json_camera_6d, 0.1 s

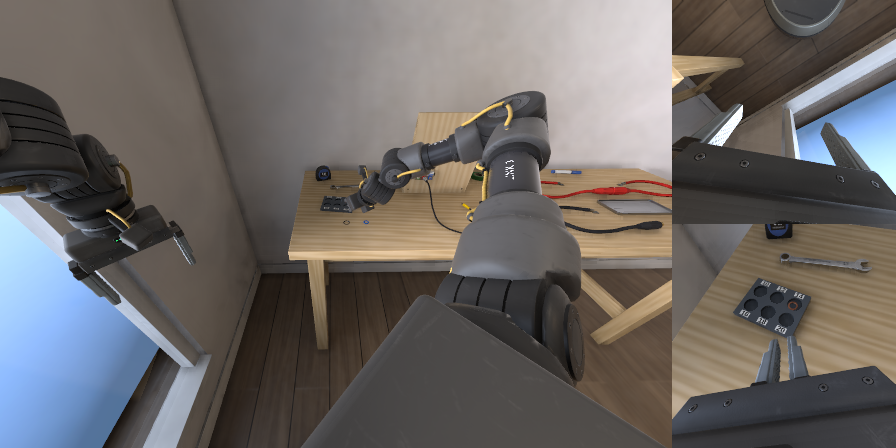R 65 -71 823, -26 14 96, 87 -39 29, 12. L -329 94 407, 0 78 62, -70 45 -56, 110. Camera 519, 0 -78 -62
{"right": {"position": [0.065, -0.071, 0.823], "rotation": [-0.410, -0.912, 0.018, 0.874, -0.387, 0.293], "gripper": 0.012}, "left": {"position": [-0.329, 0.094, 0.407], "rotation": [0.719, 0.432, -0.545, -0.695, 0.448, -0.562], "gripper": 0.110}}

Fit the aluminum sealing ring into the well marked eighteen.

{"right": {"position": [0.069, -0.042, 0.791], "rotation": [-0.385, -0.922, 0.025, 0.878, -0.358, 0.319], "gripper": 0.012}, "left": {"position": [-0.329, 0.094, 0.407], "rotation": [0.719, 0.432, -0.544, -0.695, 0.448, -0.563], "gripper": 0.110}}
